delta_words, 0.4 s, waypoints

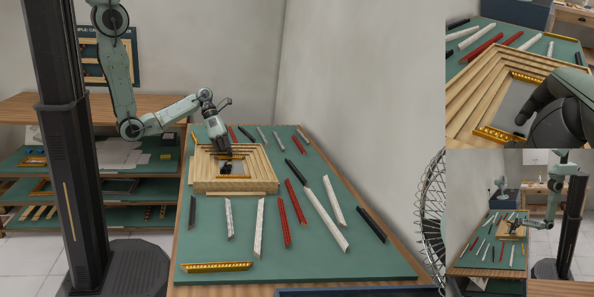R 49 547 1230, 42 91 0, 2 -1 -100, 13, tips 20 34 148, 21 80 150, 8 52 84, -13 49 76. Base. Camera 614, 1 40 92, 100 -4 0

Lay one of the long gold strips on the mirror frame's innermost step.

R left 1 up 10 near 9 tipaway 0 open 1t499499500i500500500m500500504r500499504 B500500500
